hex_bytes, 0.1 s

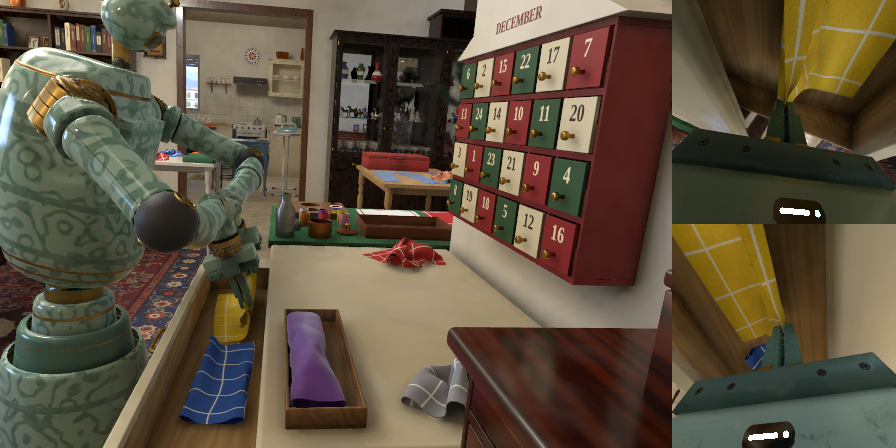R -178 408 1006, 32 95 5, 94 -32 11, 4. L -208 412 1253, 28 86 42, -96 29 3, 3. Base. Camera 1118, 1 21 98, 100 -6 0

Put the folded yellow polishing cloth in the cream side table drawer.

8017FC81878B8057FFFFF80880E807867806806F44800800800
